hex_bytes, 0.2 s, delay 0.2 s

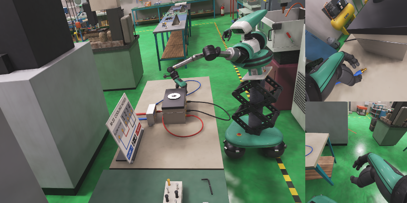R 671 621 2405, -28 87 -40, -82 0 57, 26, tips 15 26 124, 24 67 125, 6 67 125, -10 40 66, -21 39 60. L 114 838 1710, -5 100 -5, -73 -1 68, 28, tips 15 -25 125, 24 -69 125, 7 -68 125, -10 -40 66, -21 -39 59. Base. Camera 880, -7 45 89, 99 14 0

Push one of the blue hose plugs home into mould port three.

800800800800800800BAD8008008008008008008008008008008008008008008007D37EC82A7E67F0818B49800800800800800800800800800800800800800800800800800800
